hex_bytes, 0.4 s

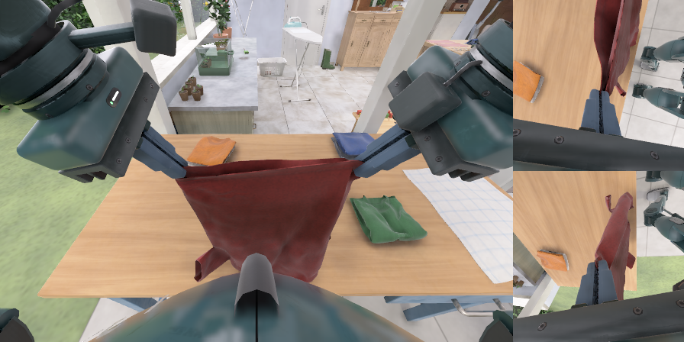R 143 169 181, -30 92 26, 0 27 -96, 3. L -106 169 180, 29 92 26, -1 28 -96, 2. Base. Head 0 45. Camera 1376, 0 70 71, 100 0 0

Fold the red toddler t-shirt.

8987679EB76D820821FB176E7619EA76D7E87DAFEB800800800800800
